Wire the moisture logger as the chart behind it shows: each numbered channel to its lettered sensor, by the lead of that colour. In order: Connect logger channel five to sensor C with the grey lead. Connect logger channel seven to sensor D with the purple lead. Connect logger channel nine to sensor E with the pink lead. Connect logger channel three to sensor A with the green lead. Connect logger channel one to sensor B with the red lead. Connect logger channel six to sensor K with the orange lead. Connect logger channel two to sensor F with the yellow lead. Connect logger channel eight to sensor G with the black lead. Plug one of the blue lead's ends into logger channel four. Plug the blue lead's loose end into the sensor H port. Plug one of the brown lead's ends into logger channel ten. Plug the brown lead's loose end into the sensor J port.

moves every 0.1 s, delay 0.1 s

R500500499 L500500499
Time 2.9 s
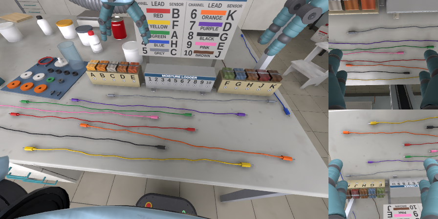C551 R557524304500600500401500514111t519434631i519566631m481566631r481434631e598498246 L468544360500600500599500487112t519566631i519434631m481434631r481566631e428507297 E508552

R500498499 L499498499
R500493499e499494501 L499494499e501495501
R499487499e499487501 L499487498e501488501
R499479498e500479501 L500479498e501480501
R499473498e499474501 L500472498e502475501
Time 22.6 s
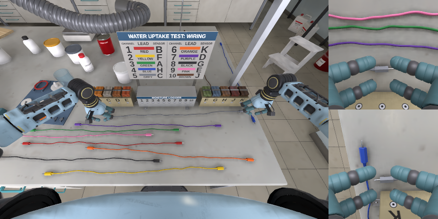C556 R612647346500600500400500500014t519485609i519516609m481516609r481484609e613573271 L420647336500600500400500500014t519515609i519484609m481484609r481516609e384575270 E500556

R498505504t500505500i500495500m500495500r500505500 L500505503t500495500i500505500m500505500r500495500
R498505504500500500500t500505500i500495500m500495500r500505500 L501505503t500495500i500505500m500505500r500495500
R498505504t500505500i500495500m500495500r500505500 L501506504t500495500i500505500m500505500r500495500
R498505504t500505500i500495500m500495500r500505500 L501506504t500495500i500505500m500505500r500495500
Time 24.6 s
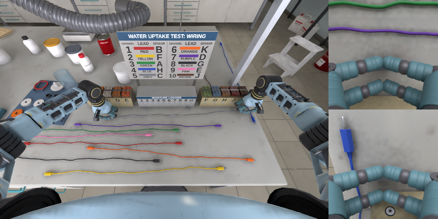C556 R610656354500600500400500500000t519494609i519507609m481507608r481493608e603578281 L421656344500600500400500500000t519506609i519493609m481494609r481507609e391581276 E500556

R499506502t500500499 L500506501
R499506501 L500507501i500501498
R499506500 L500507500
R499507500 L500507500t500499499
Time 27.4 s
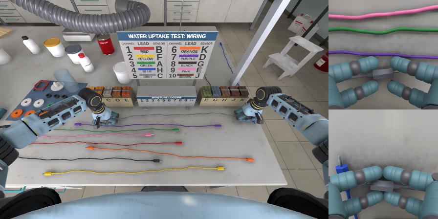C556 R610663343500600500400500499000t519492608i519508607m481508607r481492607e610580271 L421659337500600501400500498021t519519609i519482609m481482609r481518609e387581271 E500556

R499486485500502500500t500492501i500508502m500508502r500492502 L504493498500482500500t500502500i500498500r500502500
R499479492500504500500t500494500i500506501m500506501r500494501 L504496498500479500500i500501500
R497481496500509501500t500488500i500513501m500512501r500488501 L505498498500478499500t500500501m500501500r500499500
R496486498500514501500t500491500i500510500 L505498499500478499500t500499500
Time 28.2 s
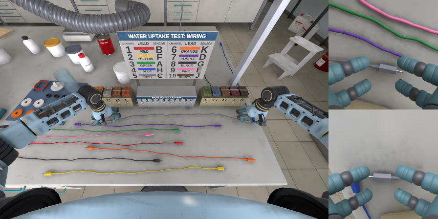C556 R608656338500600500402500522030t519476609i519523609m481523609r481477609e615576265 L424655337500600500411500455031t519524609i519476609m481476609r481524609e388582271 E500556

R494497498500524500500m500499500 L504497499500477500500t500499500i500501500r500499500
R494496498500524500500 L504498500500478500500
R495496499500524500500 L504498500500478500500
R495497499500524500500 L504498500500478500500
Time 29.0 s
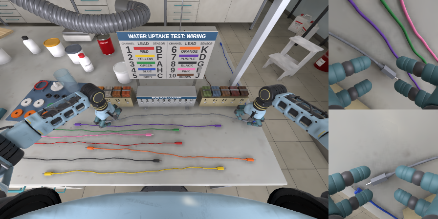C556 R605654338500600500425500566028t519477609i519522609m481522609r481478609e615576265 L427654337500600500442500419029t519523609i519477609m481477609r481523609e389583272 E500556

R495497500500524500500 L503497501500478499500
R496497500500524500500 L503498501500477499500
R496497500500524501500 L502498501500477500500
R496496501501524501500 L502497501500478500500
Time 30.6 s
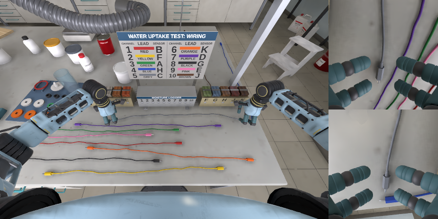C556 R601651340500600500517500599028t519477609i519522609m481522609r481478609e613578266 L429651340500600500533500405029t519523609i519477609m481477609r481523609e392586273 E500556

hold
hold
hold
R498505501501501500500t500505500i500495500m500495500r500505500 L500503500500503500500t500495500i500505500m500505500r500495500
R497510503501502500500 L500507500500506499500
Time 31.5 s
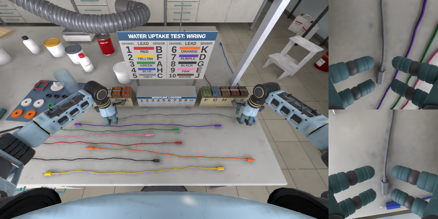C556 R600655342500600500523500597019t519482609i519518609m481518609r481483609e611580268 L430654340501600500528500404019t519517609i519482609m481482609r481518609e393587273 E500556

R499517500t500502499i500497498m500497498r500503498 L501519499500507500500t500499500i500501500m500501500r500499500
R499514499t500503498i500494497m500494497r500505497 L500520499t500497499i500504498m500504498r500496498
R499510499t500501500i500499500m500499500r500502500 L500517499500502500500t500501501i500499501m500499501r500501501
R499508499t500502500i500497499m500497499r500504499 L500513499t500498499i500502499m500502499r500497499
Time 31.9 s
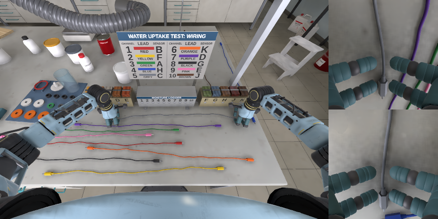C556 R600661342500600500524500597014t519485608i519515608m481514608r481485608e609583270 L430660340500600500519499402014t519515608i519485608m481485608r481515608e395589274 E500556

Rt500500502i500502502m500502502r500498502 L500508499t500500501i500499502m500500502r500501502
Lt500500501
Rt500498502i500502502
Rt500503502i500497502m500496502r500503502 Lt500496502i500504502m500503502r500497502
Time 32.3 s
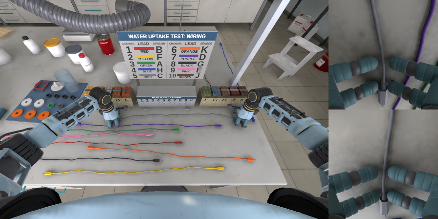C556 R600663343500600500524500597010t519487608i519513608m481513608r481487608e608584271 L430663341500600500519500402012t519514608i519486608m481486608r481513608e396590275 E500556

Rm500496501 Lt500496501i500504501m500504501r500496501
Rt500504501i500496501r500504501 Lt500496501
Rt500504501i500496501m500496501r500504501 Lt500496501i500504501m500504501r500496501
Rt500504501i500496501m500498501r500500501 Lt500496501i500504501m500504501r500496501
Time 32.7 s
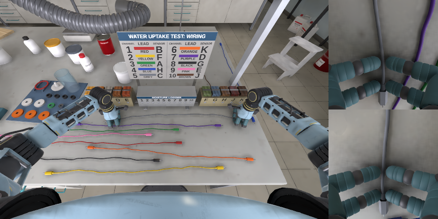C555 R600663343500600500524500597004t519490608i519511609m481510609r481490609e608584271 L430663341500600500519500402004t519510608i519489608m481489608r481510608e396590275 E500556

R500503500t500504501i500496501m500501501 Lt500496501i500504501m500499501r500501501
Rt500505500i500495500m500501500r500499500 Lt500496501i500504501
Rt500503500i500495500 Lt500499500i500501500m500500501r500500501
Rt500501498i500497498m500496498r500503498 Lt500499498i500503498m500504498r500496498
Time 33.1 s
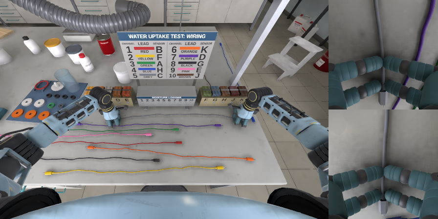C555 R600663343500600500524500597000t519494609i519508609m481510609r481490609e608584271 L430663341501600500519500402000t519506609i519492609m481489609r481510609e396590275 E500556

Rt500503497i500494496m500493496r500507496 Lt500497497i500506496m500507496r500493496
Rt500505496i500492494m500490494r500509494 Lt500495497i500508495m500508495r500492495
R500502499m500492495r500508495 L500503498
R500500499 L500501498
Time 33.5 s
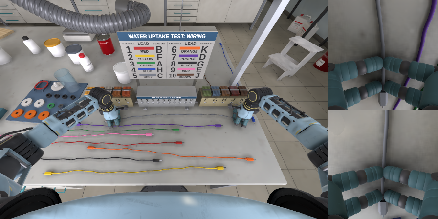C555 R600663343500600500524500597000t519494608i519507608m481508608r481491608e608584271 L430663341500600500519500402000t519506608i519493608m481491607r481508607e396590275 E500556

R500499499 L500499499
R500496499 L500496499
R499488498 L500489498t500496497
R498480497t500504497i500494496m500494496r500506496 L501481497t500497497i500506496m500506496r500494496
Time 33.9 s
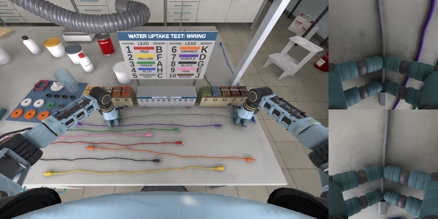C556 R600662343500600500524500597000t519494608i519507608m481508608r481491608e608583270 L430662340500600500519499402000t519506609i519493608m481491608r481508608e396590274 E500556

R494471494t500502499i500496498m500496498r500504498 L504472495t500498498i500504497m500504498r500496498
R491467491i500497498m500497498r500503498 L507468493t500498499i500503498m500503499r500497499e492489501
R491469491i500496498 L509469492i500504498m500504498r500496498
R492475492t500503498i500495497m500495497r500505497 L508475493t500497498i500505497m500505497r500495497
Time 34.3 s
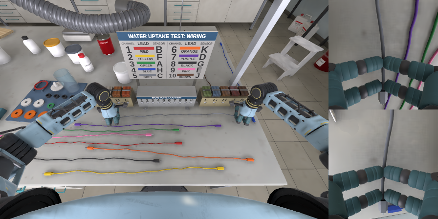C556 R598654341501600500524499597000t519494609i519507609m481508609r481491609e611580268 L432654339500600500519500402000t519506609i519493608m481491609r481509609e394588273 E500556

R494484494i500494496m500494496 L506484495m500506496r500494496
R497491497t500504497r500506496 Lt500496497i500506496m500507496r500493496
Lt500497498i500504497m500504497r500496497
Rm500494496 L499499499t500498499i500503498m500503498r500497498
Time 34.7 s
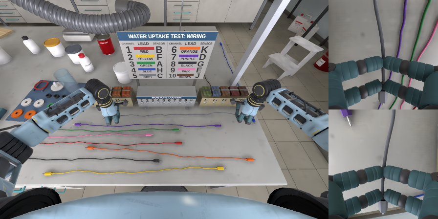C556 R597649340500600500524500597000t519494609i519507609m481508609r481491609e613578266 L434649338500600500519500402000t519506609i519493609m481491609r481508609e392586274 E500556

hold
Rr500506496
Lm500504498
hold
R499500498
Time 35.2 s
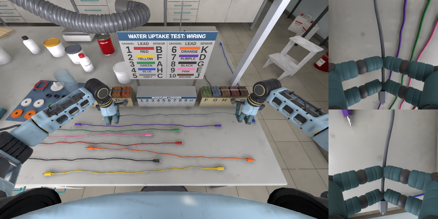C556 R597649340500600500524500597000t519494609i519507609m481508609r481491609e613578266 L433649338500600500519500402000t519506609i519493609m481491609r481508609e392586274 E500556

hold
hold
hold
R495498498500498500500 L499500499500504501500
R490497498500495499500 L499500499500507501500
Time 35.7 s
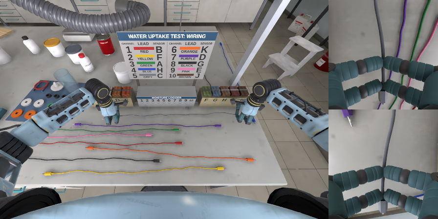C556 R596649339500600500524500597000t519494609i519507609m481508609r481491609e613578266 L433649338500600500519500402000t519506609i519493609m481491609r481508609e392586274 E500556

R484496497500492499500e499498504 L498501500500511501500
R478495496500490498500 L498501500500512502500
R473494495500487498500 L497501500500513502500
R469493494500485498500 L497501499500514502500
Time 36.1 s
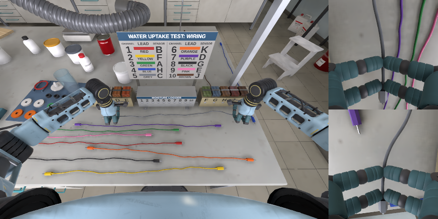C556 R591648339502600500516500599000t519494609i519507609m481508609r481491609e613577267 L433649338499600500507500400000t519506609i519493609m481491609r481508609e392585274 E500556

R467493495500484499500 L497501499501514502500
R466493495500483499500 L497501500501514502500
R466494495500483499500 L497501500501514502500
R467495495500483498500 L497501500500514502500
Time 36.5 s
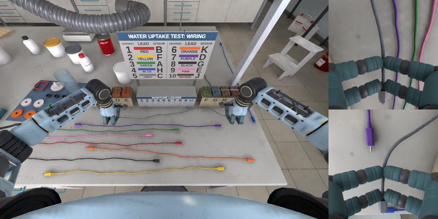C556 R581646337504600501498499600000t519494609i519507609m481508609r481491609e612578268 L432650338496600500492500400000t519506609i519493609m481491609r481508609e392585274 E500556

R467497495500483498500 L497502500500514502500
R466497496500483499500 L496502500500514502500
R467498496500483499500 L496501500501514501500
R466499496500483499500 L496501500501514501500
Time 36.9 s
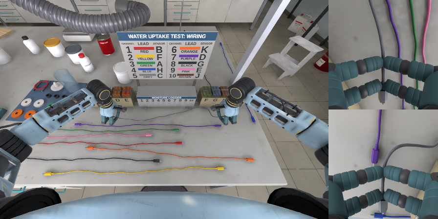C556 R571645336505600502479499598000t519494609i519507609m481508609r481491609e610580271 L431650339494600501476500403000t519507609i519493609m481491609r481508609e392585275 E500556

R467500496500483499500 L497501499501514501500
R467500496500483498500 L497501499501514502500
R467500497501483499500 L497501500501514502500
R468500497501483499500 L496501500501514502500
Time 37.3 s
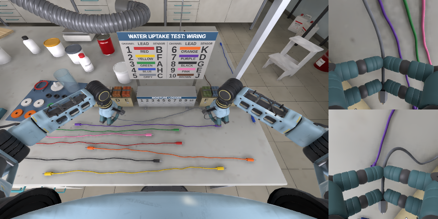C556 R560645335506600503461500592000t519494609i519507609m481508609r481491609e606583274 L430651339493600503462500408000t519507609i519493609m481491609r481508609e391584274 E500556

R468501497501483499500 L496501501500514501500
R468501497501483499500 L496501500500514501500
R468500497501483500500 L496501500500514500500
R468500497500483500500 L496501500500514500500
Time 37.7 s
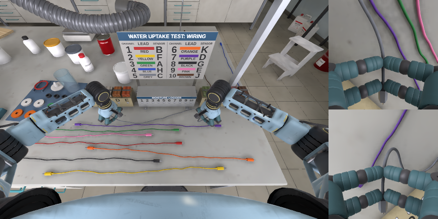C556 R550645335507600505444500583000t519494609i519507609m481508609r481491609e601585278 L429652339492600505448500415000t519507609i519493609m481491609r481508609e391583274 E500556

R467500497500483500500 L496501500500514500500
R468500497500483500500 L497501500500514500500
R468500497500483500500 L496501500500514500500
R469500497500483500500e483501514 L496501501501514500500
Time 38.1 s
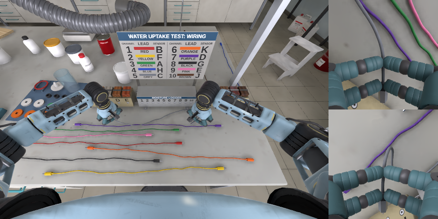C556 R540645334506600506430500571000t519494609i519507609m481508609r481491609e596587281 L428652340493600506435500424000t519507609i519493609m481491609r481508609e390582273 E500556

R469500498500483501500 L496500501501513500500
R469500498500483501500 L496500501500514500500
R469500498500483501500 L496500500500514500500
R469500498500483500500 L496501500500514500500
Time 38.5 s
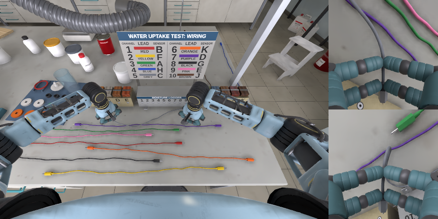C556 R529645334504600507417500556000t519494609i519507609m481508609r481491609e591587286 L426652340494600507424500435000t519507609i519493609m481491609r481508609e389582273 E500556

R469500498501483500500 L497501500500514500500
R469500498501483500500 L497501501500514500500
R469500498501483500500 L496501501500514500500
R469500498500483500500 L496501501500514500500
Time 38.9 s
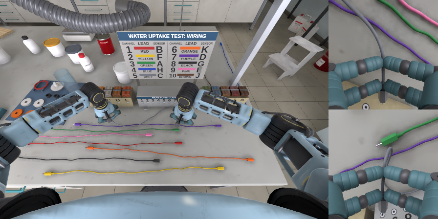C556 R519646333503600508408500540000t519494609i519507609m481508609r481491609e584588289 L425653341496600508415500448000t519507609i519493609m481491609r481508609e389581273 E500556

R469500498500483501500 L496501501500514501500
R469500498500484501500 L496501501500514501500
R470500498500484501500 L496500501501514500500
R471500499500484500500 L496500501501513500500
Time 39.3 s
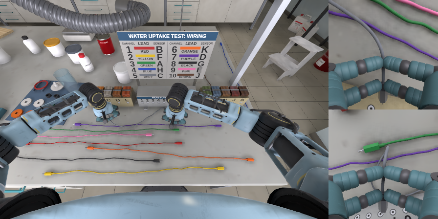C556 R509646333501600508402500522000t519494609i519507609m481508609r481491609e577588292 L424653341497600508408500462000t519507609i519493609m481491609r481508609e388580272 E500556

R472501501501484500500 L496500501500514500500
R474504504501485500500 L496501501500514500500
R480509511501489500500 L496501502500514500500
R486513518500492500500i500493495m500493495r500507495 L496501502500514500500
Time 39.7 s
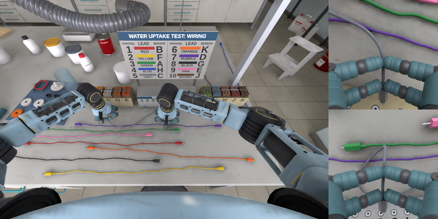C556 R500647334500600509400500505000t519494609i519507609m481508609r481491609e570588295 L422654342498600509403500476000t519507609i519493609m481491609r481508609e388580272 E500556

R493515522t500505497r500508495 L496500502500514500500
R498515522 L497500502500513500500e500496503
R501514519501499501500 L497500501501512500500
R501511515i500492494m500492494 L498500501501510501500
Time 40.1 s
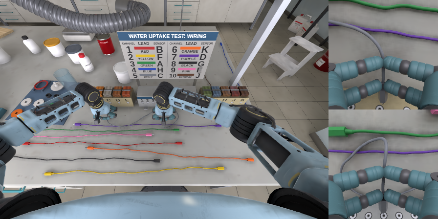C556 R497652341500600508400500500000t519494609i519507609m481508609r481492608e563587296 L421654343500600509400501491000t519507609i519493609m481491609r481508609e388579272 E500556

R502507509 L498500500500507501500
hold
L500499499500502500500
hold
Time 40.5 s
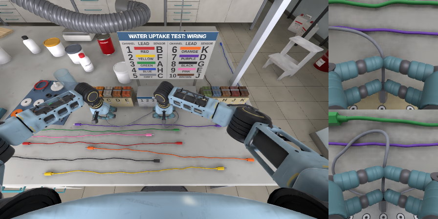C556 R497654344499600509400500499000t519494609i519507609m481508609r481492608e560587296 L420655343500600509400500499000t519507609i519493609m481491609r481508609e387578272 E500556

hold
R501499499
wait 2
R502499500 L502499499
hold
L502499498
hold
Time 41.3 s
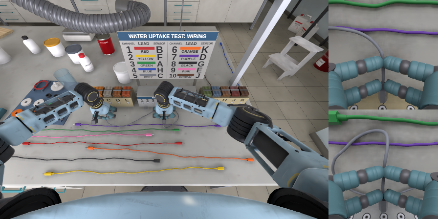C556 R498654344499600509400499499000t519494609i519507609m481508609r481492608e561587296 L420655343500600509400500500000t519507609i519493609m481491609r481508609e387578272 E500556

hold
L501499499
hold
R501500500 L501499501
R501500502500499499500 L501499503
R501500504 L501499505
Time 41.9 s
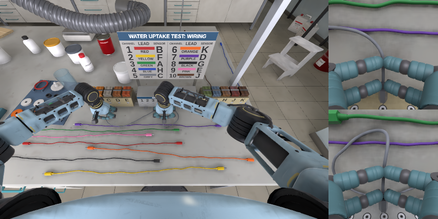C556 R498654344499600509400499499000t519494609i519507609m481508609r481492608e561587296 L420655344500600509400500500000t519507609i519493609m481491609r481508609e387578272 E500556

R501500505 L501499506
R501500505500499500500 L502499506
R500500505 L501499506
R501500505 L501499506
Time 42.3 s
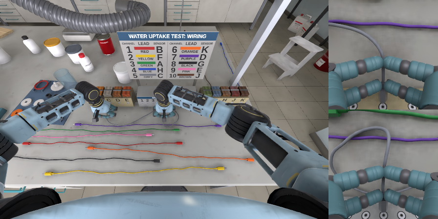C556 R498655346500600509400500498000t519494609i519507609m481508609r481492608e559586297 L420655346500600509400500500000t519507609i519493609m481491609r481508609e389579274 E500556

R501499506 L501499507
R501499506 L501499507
R501499506 L501499507
R501499506 L501499507
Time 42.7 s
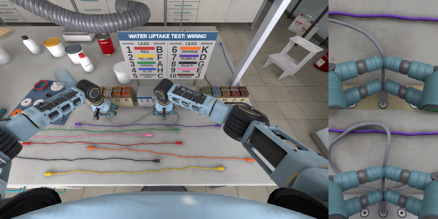C556 R497655348500600509400500498000t519494609i519507609m481508609r481492608e557586297 L420655348500600509400500500000t519507609i519493609m481491609r481508609e390579275 E500556

R501499507 L501499508t500497498m500504497
R501499509 L501499509i500505497m500505497r500495497
R501500510 L501499510t500496497i500505496m500506496r500494496
R501500510t500503498i500495497m500495497r500505497 L501499510i500506496
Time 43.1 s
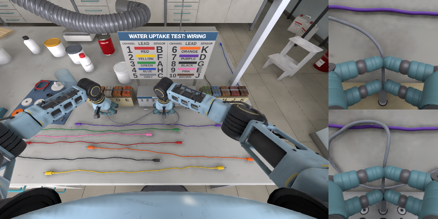C555 R497654351500600509400500498000t519494609i519507609m481508609r481492608e555585299 L420655351500600509400500500000t519506609i519493609m481491609r481508609e392580278 E500556

R501500510t500502499i500496498m500496498r500503498 L501499511m500507496
R501500511 L501500512t500498499i500504498m500504498r500496498
R502501510m500496497
Lt500497498m500504497
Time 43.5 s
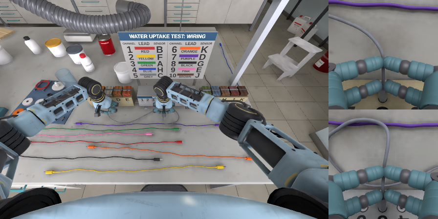C555 R497654354500600509400500498000t519494609i519507609m481508609r481491609e554585300 L420654354500600510400500500000t519506609i519493609m481491609r481508609e393580281 E500556

Li500504497r500496497
hold
hold
R501500502 L501499503499500500500r500496498
R501499499498500500500i500496497 L501498499498500500500m500504498
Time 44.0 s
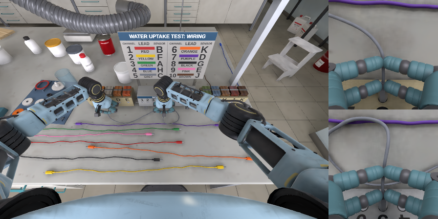C555 R497654354500600509400500498000t519494609i519507609m481508609r481491609e554585300 L420655354500600510400500500000t519506609i519493609m481491609r481508608e393580281 E500556

Rt500500499i500499498m500498498r500502499 Lt500500499i500501499m500502499r500499499
Rt500495500i500504499m500503500r500497500 Lt500505500i500496500m500497500r500503500
Rt500492500i500507500m500507500r500494500 Lt500508500i500493500m500494500r500506500
Rt500492500i500507500m500507500r500494500 L501499500t500508500i500493500m500494500r500506500
